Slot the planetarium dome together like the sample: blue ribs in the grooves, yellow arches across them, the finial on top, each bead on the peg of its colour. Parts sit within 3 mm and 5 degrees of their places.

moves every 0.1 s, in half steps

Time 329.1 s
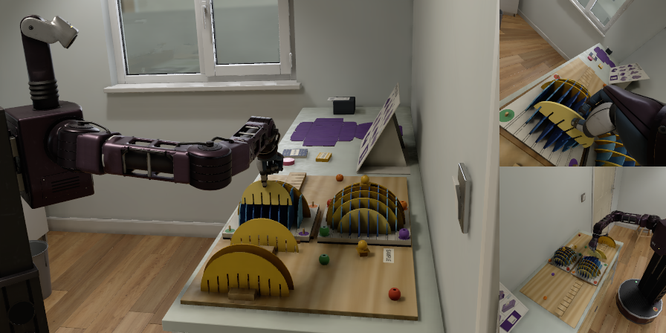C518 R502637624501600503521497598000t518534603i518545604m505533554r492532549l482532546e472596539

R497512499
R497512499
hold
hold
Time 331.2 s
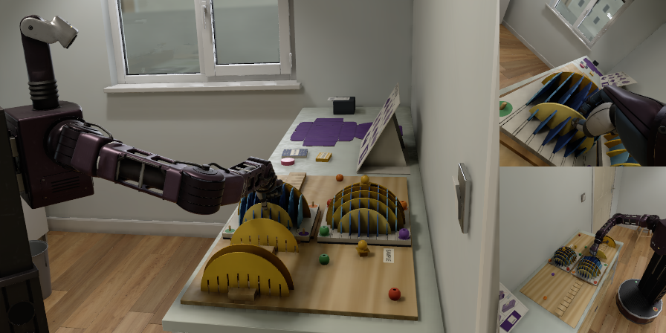C518 R502653623508596528521471593000t518534603i518545604m505533554r492532549l482532546e467607531

R497516499512502497500
R498510501
hold
hold
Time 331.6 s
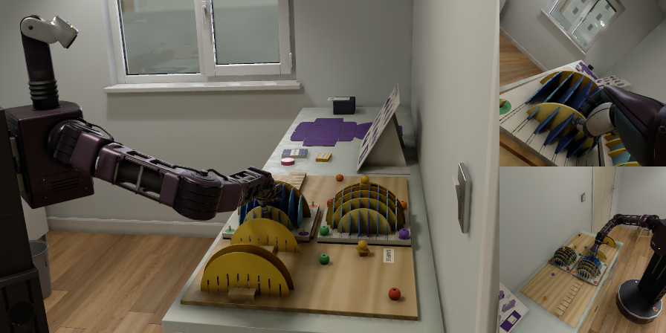C518 R502655623509594533521466591000t518535603i518546604m505533554r492532549l482532546e466609529

Rt502496500i500506500
Rt504492500i500508500
Rt506490500i499508500
Rt503493500i500505500
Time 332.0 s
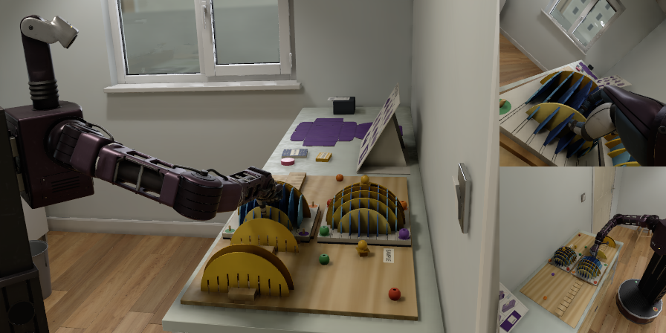C518 R502655623509594533521466592004t523527603i517553604m505533554r492532549l482532546e466609529

Rt498499501i500500501
Rt496502501i500498501
Rt496502501i500497501
hold
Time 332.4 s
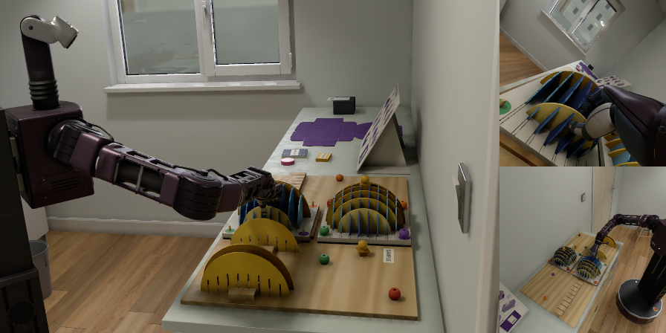C518 R502655623509594533521466592003t519527604i518552605m505533554r492532549l482532546e466609529

hold
hold
R497482502t499499501e503484498
R497462499
R496430493497500502500
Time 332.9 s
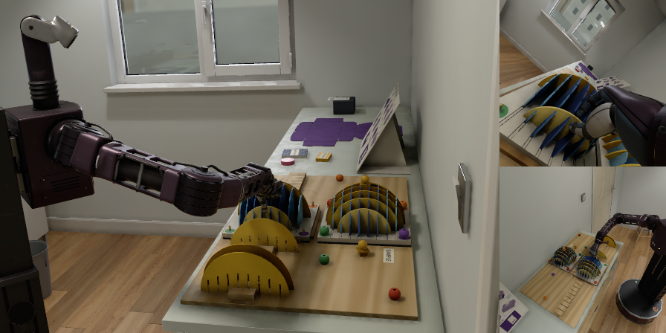C518 R502652624509594533521466591003t518526605i518551605m505533554r492532549l482532546e466606529

R494414480491500504500
R491448446476498506500
R490496416463498510500
R489524414463500510500
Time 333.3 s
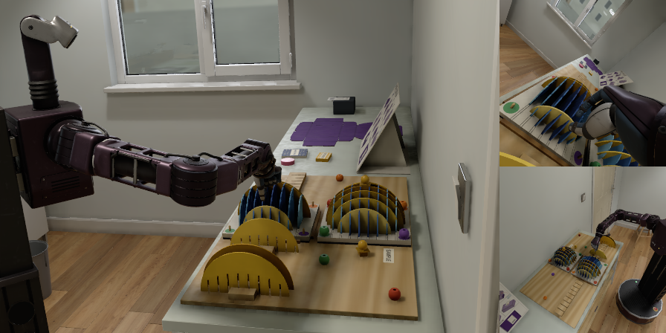C518 R501642612505598518522482596004t518526605i518551605m505533554r492532549l482532546e465599523

R490532430469500508500
R494526454479500504500
R494518473485500503500
R497508488
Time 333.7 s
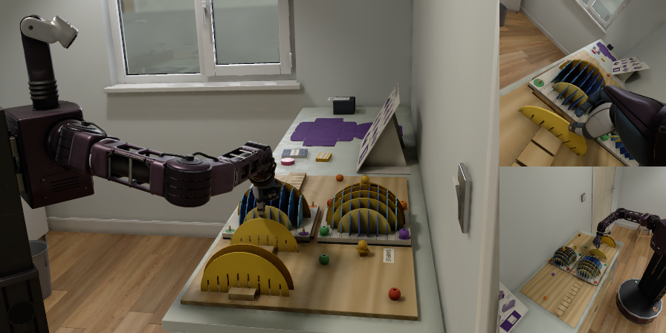C518 R499647600501600501522499597004t518526605i518551605m505533554r492532549l482532546e463598520

R498502497
hold
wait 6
R499500503
hold
